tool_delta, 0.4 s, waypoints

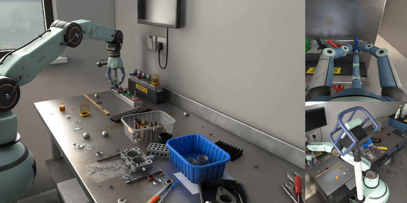R -199 430 1501, 0 100 1, -5 -1 100, 23, tips 0 -20 147, 17 10 146, -17 10 146. Base. Camera 488, 0 34 94, 100 -1 0

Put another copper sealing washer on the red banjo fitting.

R561468480500500500501t500500500i500500500m499500500
